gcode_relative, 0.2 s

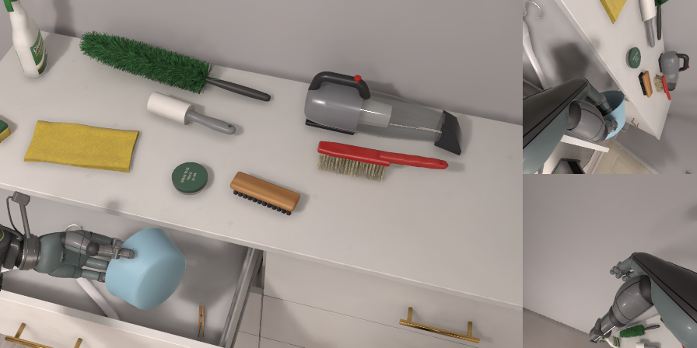R 696 92 732, 17 98 4, 98 -17 -5, 114, tips 18 -13 147, 25 124 148, 5 125 149, -15 125 145, -33 123 122. L 423 634 82, 7 -100 -2, -61 -5 79, 0, tips 19 -49 146, 23 -66 149, 6 -60 149, -15 -60 145, -33 -69 130. Camera -72 279 1062, 60 13 -79, 25 -97 3

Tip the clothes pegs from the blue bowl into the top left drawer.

T2 G91 G1 X4.5 Y14.6 Z-7.3 A-6.9 B4.0 C2.7 S0.0
